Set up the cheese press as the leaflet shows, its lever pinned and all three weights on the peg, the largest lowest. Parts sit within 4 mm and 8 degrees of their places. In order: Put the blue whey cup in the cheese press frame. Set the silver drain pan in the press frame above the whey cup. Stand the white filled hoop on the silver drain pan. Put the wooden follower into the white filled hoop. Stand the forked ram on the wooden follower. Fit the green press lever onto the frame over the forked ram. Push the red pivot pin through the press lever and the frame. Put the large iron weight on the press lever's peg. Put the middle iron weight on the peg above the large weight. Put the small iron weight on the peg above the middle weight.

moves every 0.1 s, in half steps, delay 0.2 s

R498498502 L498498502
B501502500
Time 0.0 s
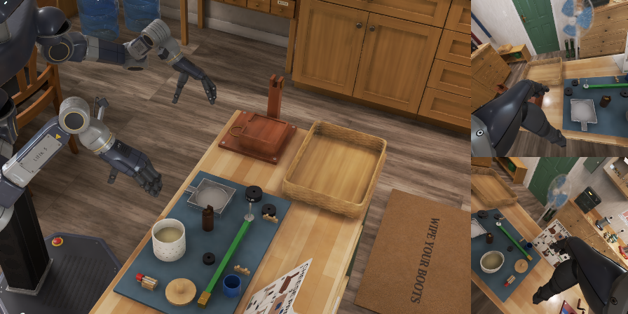C544 R447762495500600500599500485096t515488623i521606624m504606625r487607622l472604602e366757467 L476786613500595468400499496096t515512623i521394624m504394625r487393622l472396602e421790680

B504509500
L498500502 B509518500
R501498508 B514527499
R504498512 B518535499
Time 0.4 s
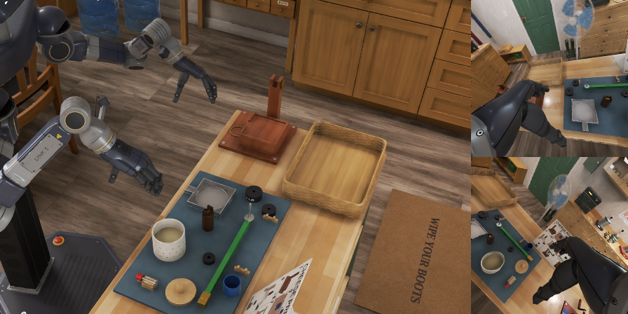C544 R448762497500600501599500485096t515488623i521606624m504606625r487607622l472604602e367757468 L477786614500595468400499496096t515512623i521394624m504394625r487393622l472396602e422790681

B521543500
B524549500
B526553499
B528556499
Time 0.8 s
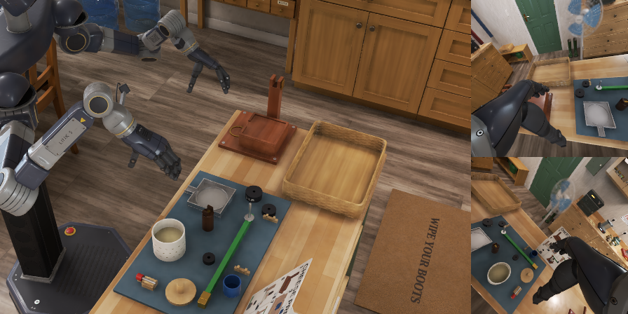C544 R459762513500600500599500485096t515488623i521606624m504606625r487607622l472604602e377756482 L489787630500595468400499496096t515512623i521394624m504394625r487393622l472396602e431790695

B529559499
B530560499
B530559499
B529557500
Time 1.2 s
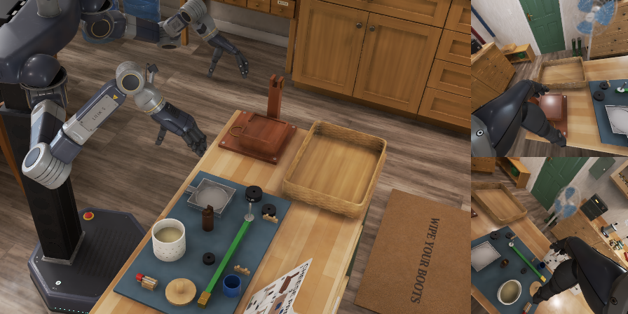C544 R474762535500600500599500485096t515488623i521606624m504606625r487607622l472604602e392757504 L505786653500595468400499497096t515512623i521394624m504394625r487393622l472396602e447790717

B527555500
B525550499
B522544499
B519537500
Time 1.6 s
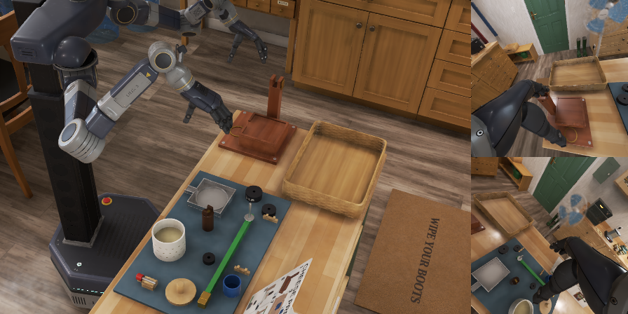C544 R491762558500600500599500485096t515488623i521606624m504606625r487607622l472604602e408757527 L521787676500595468400499497096t515512623i521394624m504394625r487393622l472396602e464790740

B515530500
B511522499
B506513499
hold
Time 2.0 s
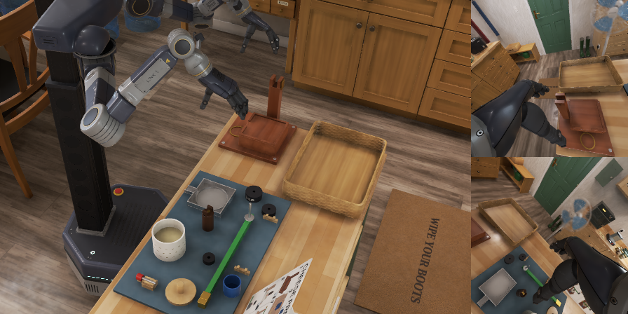C544 R501762573500600500599500485096t515488623i521606624m504606625r487607622l472604602e419757543 L531787690500595468400499497096t515512623i521394624m504394625r487393622l472396602e475790756

hold
hold
hold
hold
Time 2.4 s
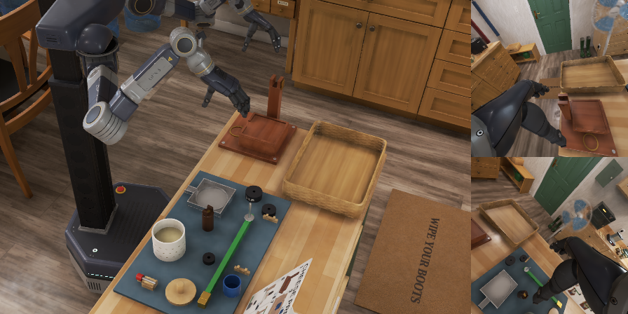C544 R501762574500600500599500485096t515488623i521606624m504606625r487607622l472604602e421757546 L532786691500595468400499497096t515512623i521394624m504394625r487393622l472396602e477790758

hold
hold
hold
hold
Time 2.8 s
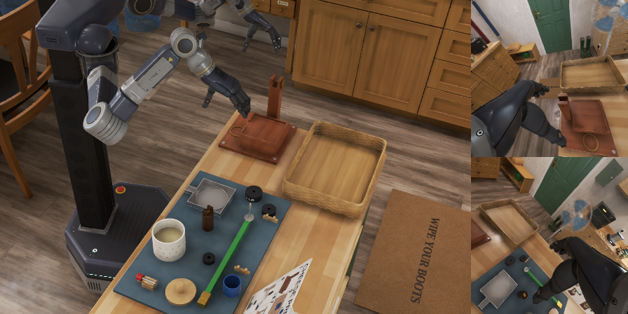C544 R502762574500600500599500485096t515488623i521606624m504606625r487607622l472604602e421757546 L532787691500595468400499497096t515512623i521394624m504394625r487393622l472396602e477790758

hold
R498502502 L498502502
R498512502e502514502 L498512502e500514500
R498528502e502530502 L498528502e502530500
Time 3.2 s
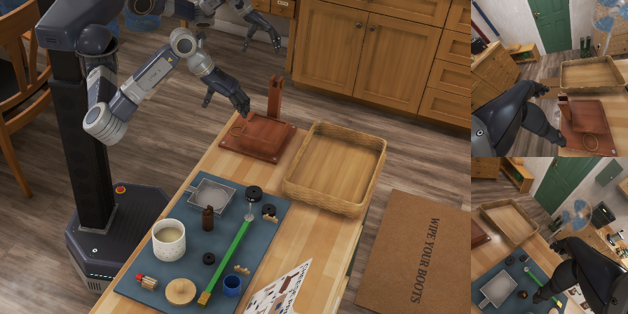C544 R501762574500600500599500485096t515488623i521606624m504606625r487607622l472604602e421757546 L532786691500595468400499497096t515512623i521394624m504394625r487393622l472396602e477790758

R498540500e502542502 L498540500e502542500
R498542500e502542502 L498542500e502542498
R498534502e502536502 L498536500e502536498
R496520503e504524501 L498522500e502524500
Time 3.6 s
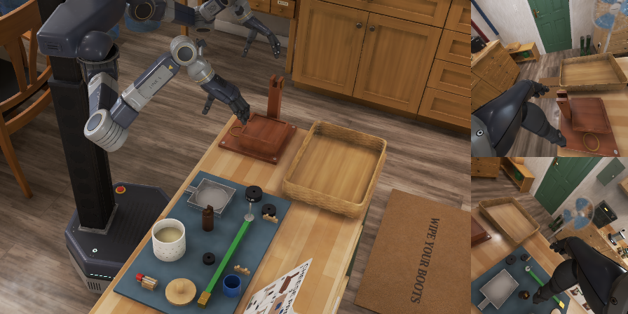C544 R501769574500600500599500485096t515488623i521606624m504606625r487607622l472604602e421763546 L532794691500595468400499497096t515512623i521394624m504394625r487393622l472396602e477796758

R496506503e502510500
hold
hold
R498500500
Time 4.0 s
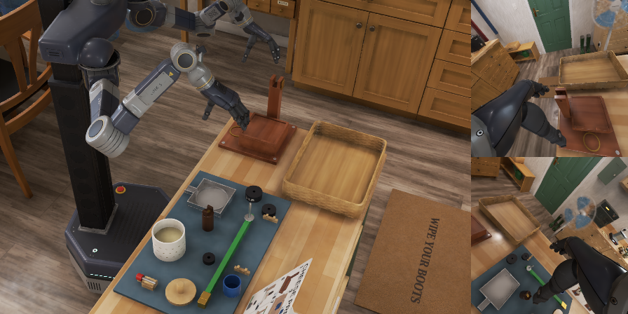C544 R501773574500600500599500485096t515488623i521606624m504606625r487607622l472604602e421768546 L532797691500595468400499497096t515512623i521394624m504394625r487393622l472396602e477801758

L498500502
E493499
E470495
E440490
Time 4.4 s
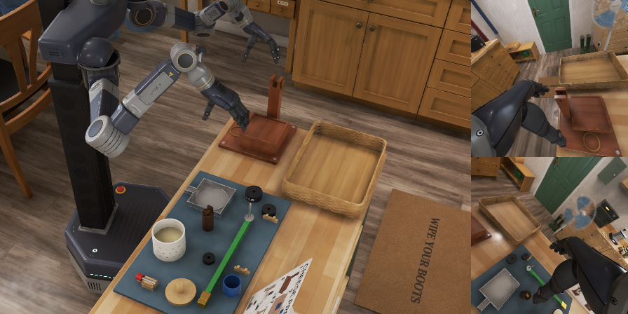C544 R501773574500600500599500485096t515488623i521606624m504606625r487607622l472604602e421768546 L532798691500595468400499497096t515512623i521394624m504394625r487393622l472396602e477801758

E415485
E410485
E428488
hold
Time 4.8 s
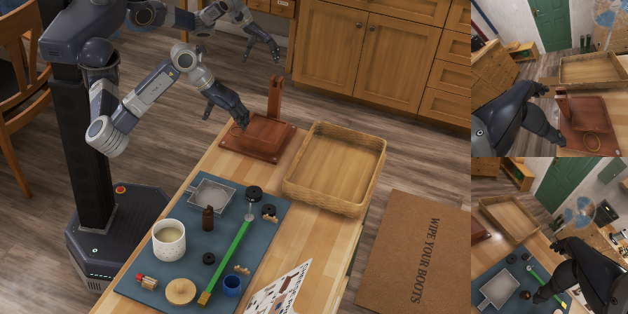C544 R501773574500600500599500485096t515488623i521606624m504606625r487607622l472604602e421768546 L532798691500595468400499497096t515512623i521394624m504394625r487393622l472396602e477801759

hold
hold
hold
hold
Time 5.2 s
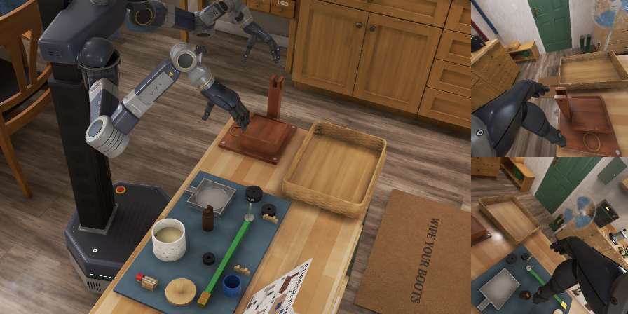C544 R501773574500600500599500485096t515488623i521606624m504606625r487607622l472604602e421768546 L532798691500595468400499497096t515512623i521394624m504394625r487393622l472396602e477801758

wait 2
Rt500499500i500501500
Rt500494498i500507497m500504498r500502499
Rt500486493i500515492m500511494r500508496l500504497
Rt502480487i500520486m500519487r500512493l499511492
Rt502482486i500519485m500519486r500519487l498515488
Rt497490490m500512490r500513490l498515486
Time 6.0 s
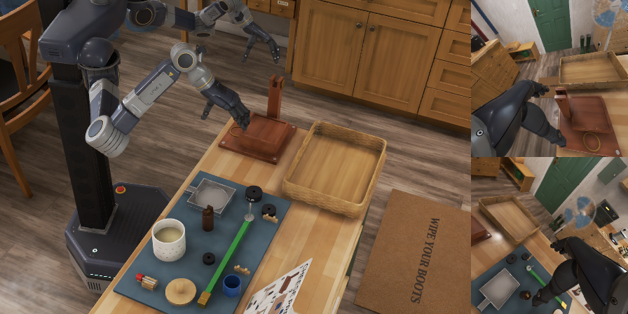C544 R501773574500600500599500485096t515482621i521611622m504611623r487610620l472605602e421768546 L532798691500595468400499497096t515512623i521394624m504394625r487393622l472396602e477801758

Rt499496495m500506494
Rt499499498m500502498r500505495
Rl499504496
R500508493502504499500t500506506i500491507m500492507r500491507l501492507 L500498514500496500500
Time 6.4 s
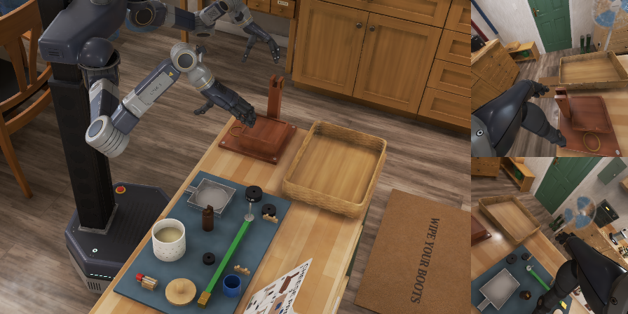C544 R501773574500600500599500485096t514464607i521630607m504629609r487627608l471620589e421768546 L532798691500595468400499497096t515512623i521394624m504394625r487393622l472396602e477801758

R502526474508510497500t500512510i500487510m500488510r500488510l501489510 L505498543500490500500
R505544455515518497500t500511509i500487510m500488510r500488509 L509498569500484500500
R508556441518524495500t500509506i500488508m500488508r500488508l501490508 L511500590500478500500
R509564433520528494500t500506503i500488507m500487507r500488507l501490507 L510500602500474500500e465508537
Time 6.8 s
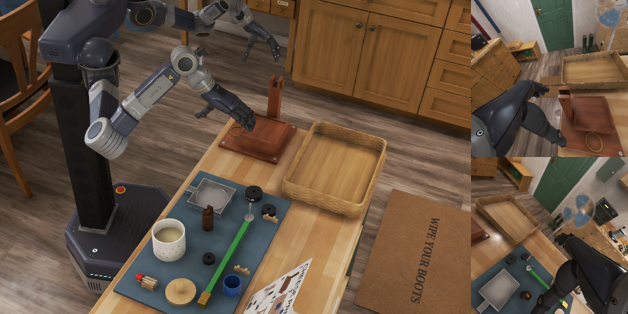C544 R502776571501600503598500481096t515469612i521622613m504623614r487622612l471614595e419771545 L533798695501595468400499493096t515512623i521394624m504394625r487393622l472396602e476802760

R507568427521528492500t500504502i500488506m500487505r500488505l501491506 L506500608500472500500e463506538
R505570423520528491500t500504502i500489504m500488503r500487502l500491505 L501498607500474500500e463506535
R504570422519528489500t500506503i500490502m500490501r500488500l500492504e468558513 L497498604500474500500e463506531
R504568422519528489500t500508504i500491501m500487501r500488500l500492504e471552515 L495498594502476499500e465506527
